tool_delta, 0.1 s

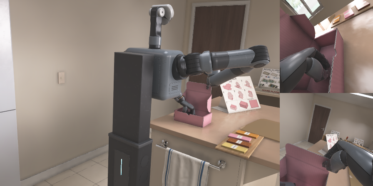R 480 304 1672, -11 87 48, 60 -33 73, 0, tips 17 40 123, 24 53 125, 6 53 124, -14 43 56. L 363 539 1680, 0 100 0, -100 0 4, 7, tips 17 -35 123, 24 -58 124, 6 -60 124, -13 -40 66. Base. Camera 557, 1 22 98, 100 -5 0

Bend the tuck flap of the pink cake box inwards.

R499502502500500500501t506535480i498476488m500483490r500500500 L498499501500500500508t501505502i500495501m500500500r500500500
